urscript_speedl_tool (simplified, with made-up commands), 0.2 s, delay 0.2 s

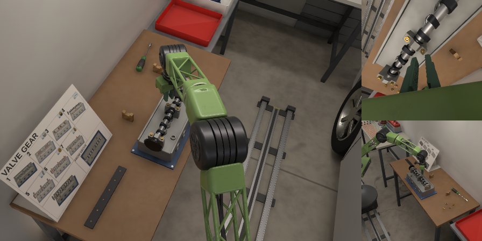R 57 1034 852, 0 100 0, -83 0 -56, 17. Base. Camera 1205, 9 81 58, 99 -11 0

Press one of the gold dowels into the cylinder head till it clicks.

speedl(in_tool([0.000, 0.000, 0.000, 0.00, 0.00, 0.00]), a=5)
rq_move(213)
set_base([0.088, -0.122, 0.00])
